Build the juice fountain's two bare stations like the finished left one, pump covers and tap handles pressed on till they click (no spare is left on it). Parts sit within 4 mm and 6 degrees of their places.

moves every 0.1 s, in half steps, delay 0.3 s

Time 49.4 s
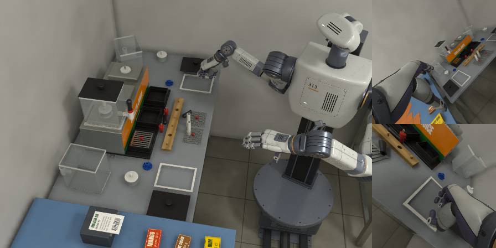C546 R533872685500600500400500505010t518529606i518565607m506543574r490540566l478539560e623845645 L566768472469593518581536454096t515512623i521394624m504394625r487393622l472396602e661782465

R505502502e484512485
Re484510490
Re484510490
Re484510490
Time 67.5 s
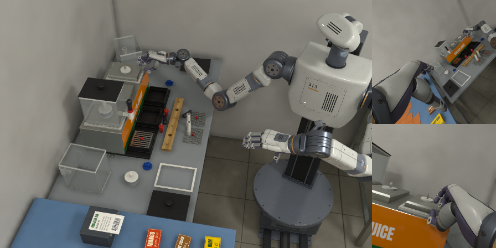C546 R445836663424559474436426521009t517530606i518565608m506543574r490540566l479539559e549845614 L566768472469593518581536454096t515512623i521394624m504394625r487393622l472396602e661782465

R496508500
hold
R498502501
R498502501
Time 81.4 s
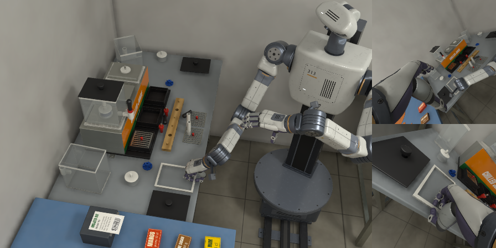C546 R512883521500600500401500517000t518534606i519554608m507543569r490540561l479540555e571852592 L567768495469593519580536452096t515512623i521394624m504394625r487393622l472396602e662782485

R500496500504510518500m500500497r500501498l500501498
R500492500503512521500
R500492500502510519500e498498496
R500490500502508514500m500501499r499501499l500501499
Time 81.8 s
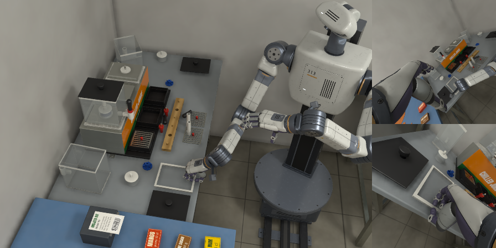C546 R512883522495600501402495519000t518534606i520554608m507543565r490541558l479541553e571852592 L567768494469593519580536452096t515512623i521394624m504394625r487393622l472396602e662782485

R498478501
R498466501
R500470500501502502500m500501499r500502499
R500484500
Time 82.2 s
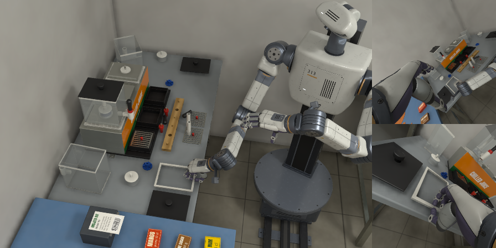C546 R511882522483599504405483526000t517534606i520554608m507544563r490541557l478541552e571852592 L567768494469593519580536452096t515512623i521394624m504394625r487393622l472396602e662782485

R499494498500500500500
hold
hold
hold
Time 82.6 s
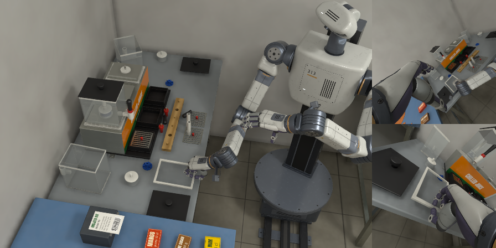C546 R511877522482598504406481527000t517534606i520554608m507545562r490543556l478542551e571851591 L567768494469593519580536452096t515512623i521394624m504394625r487393622l472396602e662782485

hold
R492488521
R484476545
R475462574501500497500
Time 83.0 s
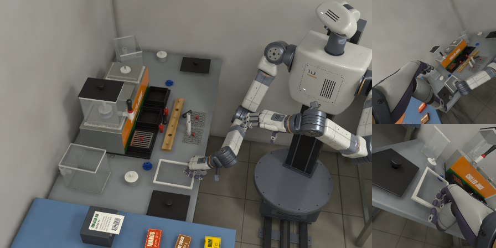C546 R511877522482598504405482527000t517534606i520554608m507545562r490543556l478542551e571851591 L567768494469593519580536452096t515512623i521394624m504394625r487393622l472396602e662782485

R471456589502500495500
R465450599502500495500
R464448601502500495500i500493495
R464446601e466496569
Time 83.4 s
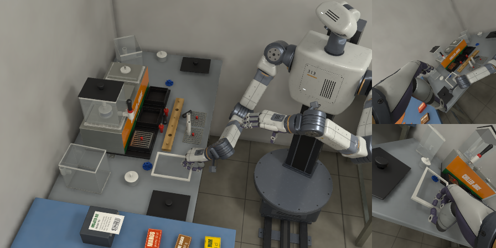C546 R507871532483598504405483527000t517534606i520554608m507545562r490543556l478542551e569852596 L567768494469593519580536452096t515512623i521394624m504394625r487393622l472396602e662782485

R466448600500502496500e467490566
R464448601502502495500
R464446601
R463448599503500496500
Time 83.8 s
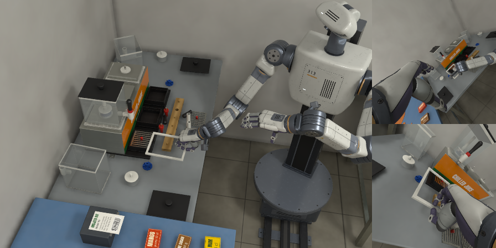C546 R500861552486599505405485527000t517534606i519554608m507545562r490543556l478542551e564853610 L567768494469593519580536452096t515512623i521394624m504394625r487393622l472396602e662782485

R463448599502500495500
R464448601502500495500
R464446601
R464446601501500497500t502503499
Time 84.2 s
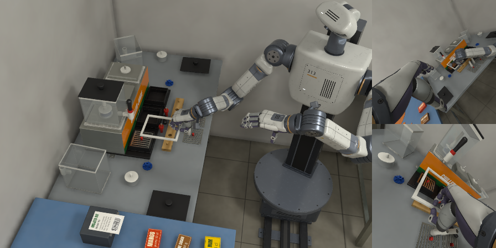C546 R493851572490599506404488527000t517534606i519554608m507545562r490543556l478542551e558850623 L567768494469593519580536452096t515512623i521394624m504394625r487393622l472396602e662782485

R463446599502500495500e473472550
R458442593e468466544
R454442580503500496500
R446444563
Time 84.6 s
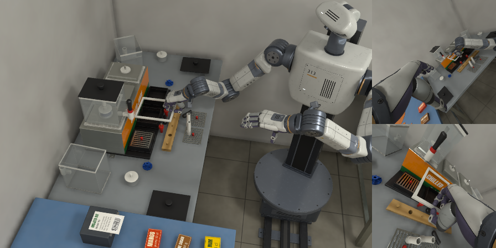C546 R486840592492600506404491527000t517534606i519554608m507545562r490543556l478542551e554846633 L567768494469593519580536452096t515512623i521394624m504394625r487393622l472396602e662782485

R438448547501500497500
R424452531501502497500
R411456522501502497500
R396466518503500496500
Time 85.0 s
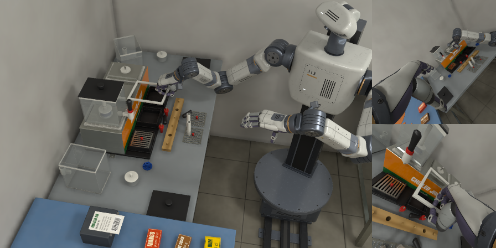C546 R477829608495600507404493526001t518534607i519554608m507545562r490543556l478542551e548839640 L567768495469593519580536452096t515512623i521394624m504394625r487393622l472396602e662782485

R390478519
R394496519501500497500
R407512519
R423526519500500500500t500504498
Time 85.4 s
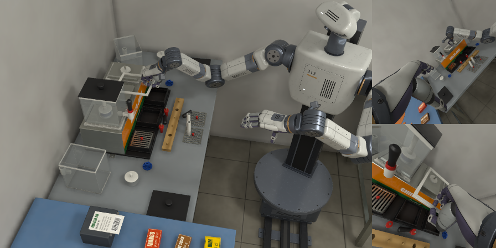C546 R459821612499600508404496527001t518534607i519554608m507545562r490543556l478542551e537828638 L567768494469593519580536452096t515512623i521394624m504394625r487393622l472396602e662782485

R435534517
R455536512501500502500
R476532505
R491524500
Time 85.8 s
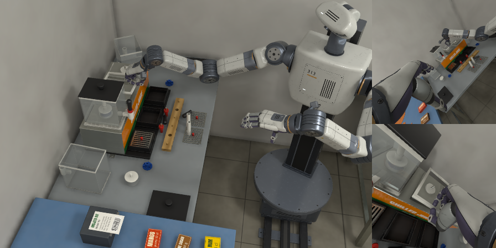C546 R441824617501600508404498527001t518534607i519554608m507545562r490543556l478542551e530818636 L567768494469593519580536452096t515512623i521394624m504394625r487393622l472396602e662782485

R499514498
Re502500508
R500502500
hold
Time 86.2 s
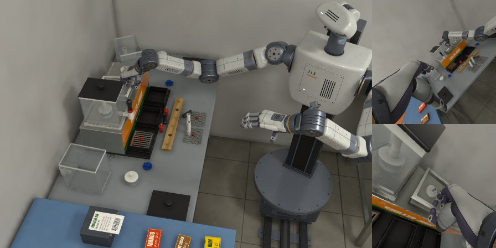C546 R436829618500600508404498527001t518534607i519554608m507545562r490543556l478542551e529817635 L567768494469593519580536452096t515512623i521394624m504394625r487393622l472396602e662782485

hold
hold
hold
R501500497502496499500
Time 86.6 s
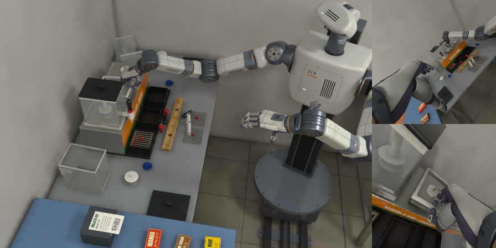C546 R436830618500600509404498527001t518534607i519554608m507545562r490543556l478542551e529817636 L567768495469593519580536452096t515512623i521394624m504394625r487393622l472396602e662782485

R499500494502492499500
R499500494502492499500
R499500498502494499500
R500500500
hold
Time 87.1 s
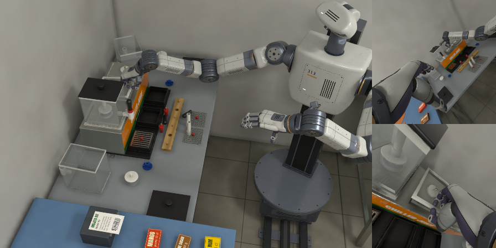C546 R436830617500600509403498525001t518534607i519554608m507545562r490543556l478542551e529817636 L567768494469593519580536452096t515512623i521394624m504394625r487393622l472396602e662782485

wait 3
R500504500
R500510500499500503500
R500516500
R500520500
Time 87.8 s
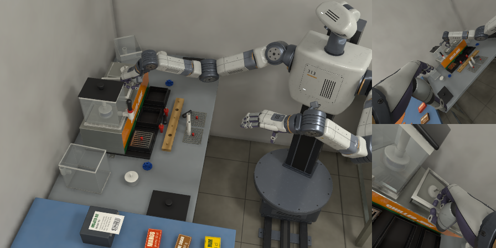C546 R436830617500599510402498522001t518534607i519554608m507545562r490543556l478542551e529817636 L567768494469593519580536452096t515512623i521394624m504394625r487393622l472396602e662782485

R500518500
R500514500
R500506504
R502504508
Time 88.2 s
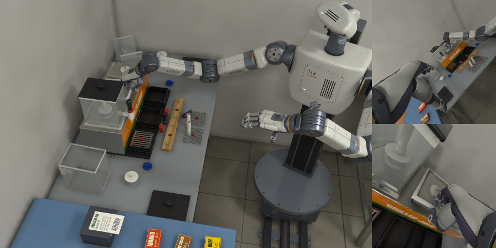C546 R436833617499600510402497522001t518534607i519554608m507545562r490543556l478542551e530819636 L567768494469593519580536452096t515512623i521394624m504394625r487393622l472396602e662782485

R503504507496500500500
R504508505492500502500
R506510499490500502500
R506510499490500502500
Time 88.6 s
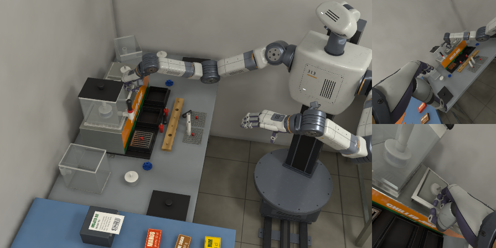C546 R436835618499600510403497522001t518534607i519554608m507545562r490543556l478542551e531820637 L567768494469593519580536452096t515512623i521394624m504394625r487393622l472396602e662782485

R505508497
R504504498
hold
R500502500
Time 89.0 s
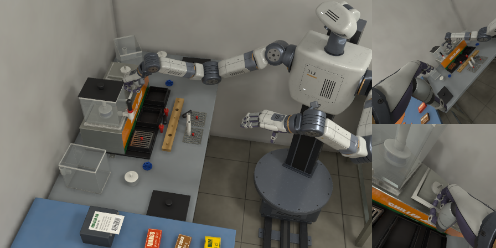C546 R437837618498600504403497522001t518534607i519554608m507545562r490543556l478542551e533823637 L567768494469593519580536452096t515512623i521394624m504394625r487393622l472396602e662782485

hold
Rt499504498
hold
hold
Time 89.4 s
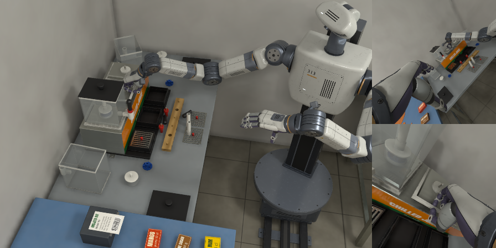C546 R437837618498600503403498522001t518534607i519554608m507545562r490543556l478542551e533823638 L567768494469593519580536452096t515512623i521394624m504394625r487393622l472396602e662782485

hold
Rt500502499i501496498
Rt501500500i500499500
Rt501498500i500502500
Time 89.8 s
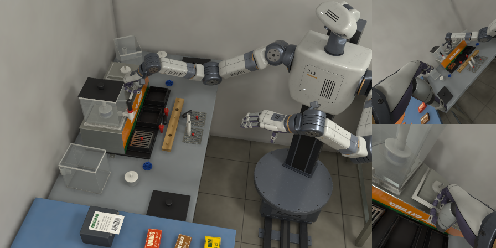C546 R437838618498600503403498522001t517534607i519554608m507545562r490543556l478542551e533823637 L567768494469593519580536452096t515512623i521394624m504394625r487393622l472396602e662782485

Rt500495501i499504499
Rt500492500i499510499m500499503r500499502l500499501
Rt500496500m500499506r500496504l501498505
R497500499t500500499r500499505l500499503
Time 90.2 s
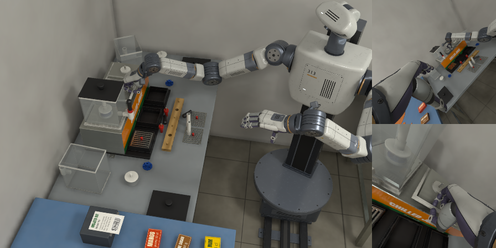C546 R437837618498600503403498522001t517533607i519555608m507545562r490543556l478542551e533823637 L567768494469593519580536452096t515512623i521394624m504394625r487393622l472396602e662782485

Ri500502500m500500506r500499503l501498505
Rm500500506r500501504l500499504
R503500501t500501500m500500505
R508500498m500500504r500501503
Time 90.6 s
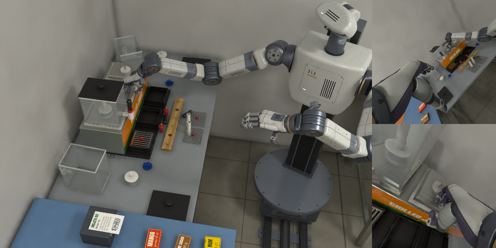C546 R437837617498600503403497522011t517528607i518564607m507544567r490540559l478540554e533823637 L567768494469593519580536452096t515512623i521394624m504394625r487393622l472396602e662782485

R513500498r500500502l501500502
R513500498
Rr500499501
R504500498r500499501
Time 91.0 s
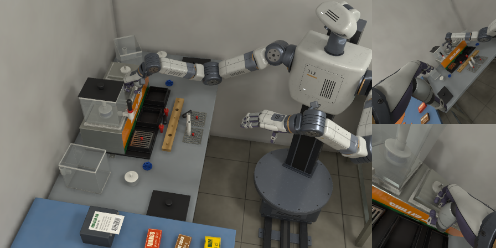C546 R438837617498600503403497522010t517529606i518565607m507544573r490541563l478539558e534823638 L567768494469593519580536452096t515512623i521394624m504394625r487393622l472396602e662782485

hold
hold
Rr500500501
hold
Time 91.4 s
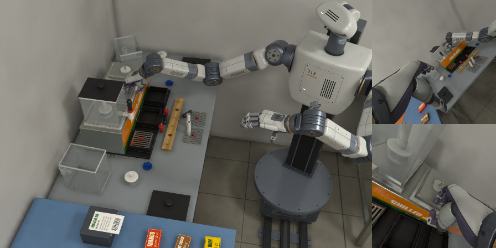C546 R440837617498600503403497522009t518530607i518565607m507544574r490541565l479539560e534824638 L567768494469593519580536452096t515512623i521394624m504394625r487393622l472396602e662782485

hold
R500480500
R500460500
R500446500
R500448500
R500464500
R500482500
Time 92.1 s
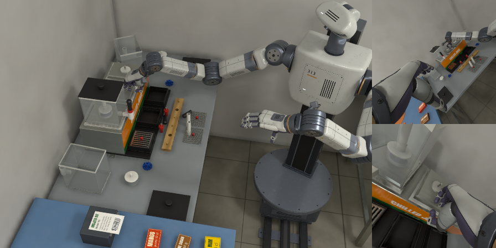C546 R440834617498600503403497522009t518530607i518565607m507544574r490540566l479539560e533823638 L567768494469593519580536452096t515512623i521394624m504394625r487393622l472396602e662782485

R500496500
hold
hold
hold
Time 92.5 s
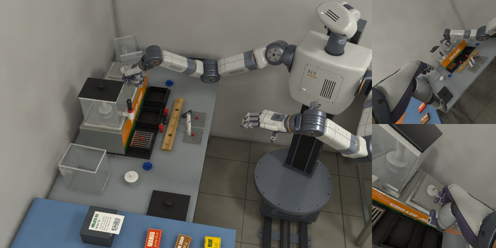C546 R440827617498600503403497522009t518530607i518565607m507544574r490540566l479539560e531820638 L567768494469593519580536452096t515512623i521394624m504394625r487393622l472396602e662782485

hold
Rt500499501i499501503
Rt501493509i498509511
Rt501478517i497524517
Rt499469516i498533513
Rt500466508i500527506
Rt498478501i501518499
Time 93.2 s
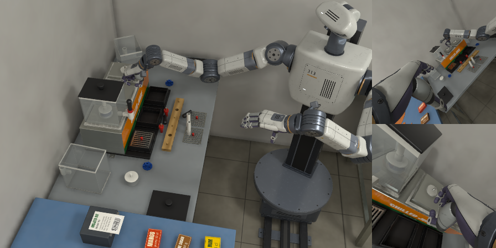C546 R440826617498600503403497522012t518528609i517567612m507544574r490540566l479539560e531819638 L567768494469593519580536452096t515512623i521394624m504394625r487393622l472396602e662782485

Rt498488498
Ri500503499
hold
R507502492t499512501i500488501
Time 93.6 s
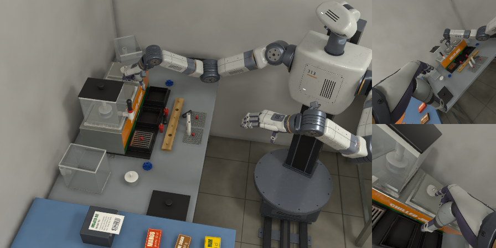C546 R440826617498600503403497522067t518491624i515603625m507544574r490540566l479539560e531819638 L567768494469593519580536452096t515512623i521394624m504394625r487393622l472396602e662782485

R522508476t500517501i500488501
R540518459t500515501i500487501
R557528442t500512500i500489500
R568534433500498500500t500514500i500488500
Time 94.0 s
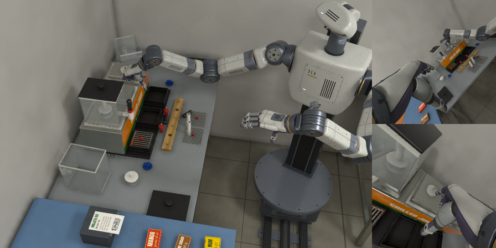C546 R440826617498600503403497522068t515490623i515603625m507544574r490540566l479539560e531820638 L567768494469593519580536452096t515512623i521394624m504394625r487393622l472396602e662782485

R573536426499498498500t500514500i500489500
R573536426t500512500i500489500
R570536423499498498500t500509500i500488500
R562540420t500501500i500495500e524532475
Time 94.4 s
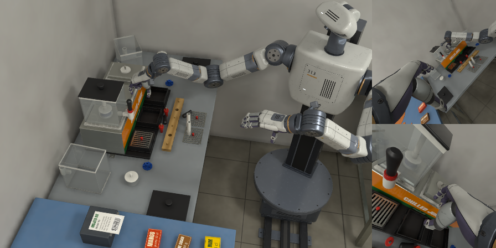C546 R450831606498600503402497522040t515509624i515585626m507544574r490540566l479539560e536827635 L567768494469593519580536452096t515512623i521394624m504394625r487393622l472396602e662782485

R552542413499498498500t500503499i500495499m500500499r500500499l500500499
R542546411t500502500i500497500m499500500r500499500l500500499
R532548408497498499500t500503500r500499500l500499500
R518552407t500503500r500500501l500500501
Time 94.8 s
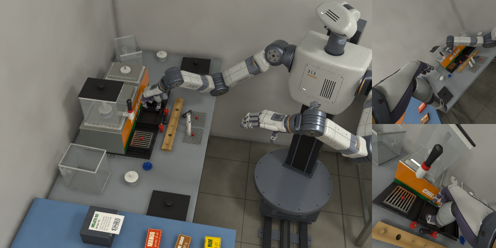C546 R464838591498600502402497521022t515521625i515572626m507544574r490540566l479539560e542836631 L567768494469593519580536452096t515512623i521394624m504394625r487393622l472396602e662782485

R506554404499498498500i500497499r500501500l500500501
R490554405499498498500t500507498i500492498m501500498r500501498l500501498
R478554406t500501500i500498500m501500500r500500499l500500499
R467552412497498499500t500504499i500496499m500500499r500500499
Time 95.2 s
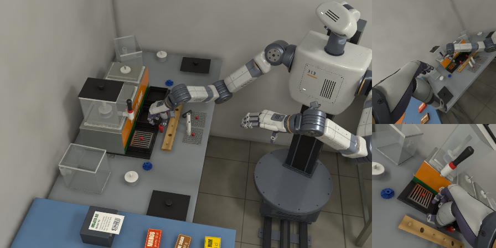C546 R470848573498600501402498520018t516523624i516570626m506544574r490540566l479539560e545840621 L567768494469593519580536452096t515512623i521394624m504394625r487393622l472396602e662782485

R458552416t499496501i499503501m500500501r500500501l500500501
R455546428498498501500t499498501i499503501
R457538443498498501500m500500501
R469524462
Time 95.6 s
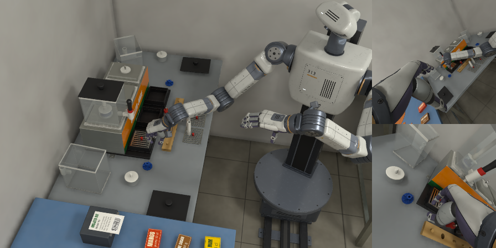C546 R467858554500600501402500519013t516527624i516565625m507544573r490540565l478539559e545838607 L567768494469593519580536452096t515512623i521394624m504394625r487393622l472396602e662782485

R482512480
hold
R497502499
hold
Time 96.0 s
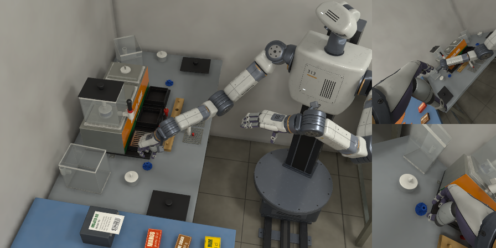C546 R459866542500600500402500518016t515525624i515568626m506544574r490540566l478539559e542832595 L567768494469593519580536452096t515512623i521394624m504394625r487393622l472396602e662782485

hold
hold
hold
R502520499500502500500
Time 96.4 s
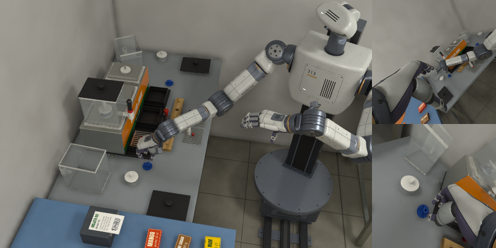C546 R458867541500600500402500518016t515525625i515568626m506544574r490540566l478539559e542832594 L567768494469593519580536452096t515512623i521394624m504394625r487393622l472396602e662782485

R501540497500506500500
R501556497
R498552496
R500536500
R500516500
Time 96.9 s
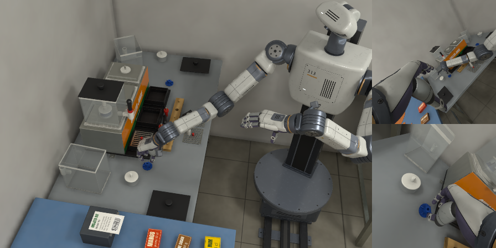C546 R458872541500600500402500520016t515525625i515568626m506544574r490540566l478539559e543832594 L567768495469593519580536452096t515512623i521394624m504394625r487393622l472396602e662782485

R500504500
R500502500
hold
hold
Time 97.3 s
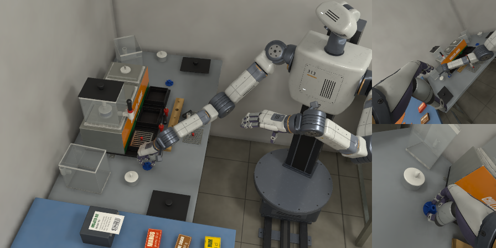C546 R458878541500600500402500520016t515525625i515568626m506544574r490540566l478539559e544833593 L567768494469593519580536452096t515512623i521394624m504394625r487393622l472396602e662782485

hold
Rt500506500i500493500
hold
Rt501506500i501493500
Rt501503499i501495499
Rt501507498i502492497m500500499r500500499l501500499
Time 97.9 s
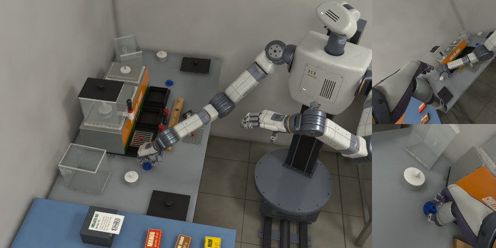C546 R458878541500600500402500520015t515526625i515568626m506544574r490540566l478539559e544833593 L567768494469593519580536452096t515512623i521394624m504394625r487393622l472396602e662782485

Rt500509498i501490497m500500497r500500497l501500497
R500498500t500510498i501490497
R500484500m500500497r500500497
R500470500m500500497r500500497l500500498
